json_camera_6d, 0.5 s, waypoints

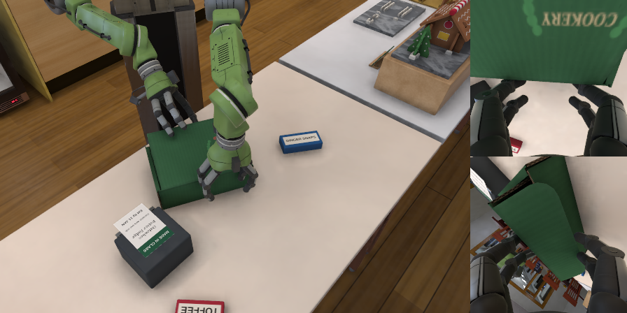R -135 -77 933, 50 87 5, 18 -15 97, 82, tips 18 -50 147, 18 48 147, -18 57 146, -18 -48 147. L -21 71 868, -7 69 72, 94 -20 28, 72, tips 19 44 147, 18 -44 147, -18 -44 147, -18 44 147. Base. Camera 1570, -1 -67 -74
{"right": {"position": [-0.135, -0.077, 0.933], "rotation": [-0.850, 0.473, 0.232, 0.179, -0.154, 0.972], "gripper": 0.082, "thumb": [0.018, -0.050, 0.147], "index": [0.018, 0.048, 0.147], "middle": [-0.018, 0.057, 0.146], "ring": [-0.018, -0.048, 0.147]}, "left": {"position": [-0.021, 0.071, 0.868], "rotation": [-0.340, -0.693, 0.636, 0.938, -0.199, 0.284], "gripper": 0.072, "thumb": [0.019, 0.044, 0.147], "index": [0.018, -0.044, 0.147], "middle": [-0.018, -0.044, 0.147], "ring": [-0.018, 0.044, 0.147]}, "base": [0.000, 0.000, 0.000]}

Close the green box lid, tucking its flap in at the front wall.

{"right": {"position": [-0.125, -0.071, 0.903], "rotation": [-0.847, 0.474, 0.240, 0.191, -0.150, 0.970], "gripper": 0.086, "thumb": [0.018, -0.051, 0.147], "index": [0.018, 0.051, 0.147], "middle": [-0.018, 0.049, 0.147], "ring": [-0.018, -0.051, 0.147]}, "left": {"position": [-0.022, 0.071, 0.873], "rotation": [-0.349, -0.693, 0.631, 0.934, -0.203, 0.294], "gripper": 0.071, "thumb": [0.018, 0.042, 0.146], "index": [0.018, -0.045, 0.147], "middle": [-0.018, -0.044, 0.147], "ring": [-0.018, 0.044, 0.147]}, "base": [0.000, 0.000, 0.000]}
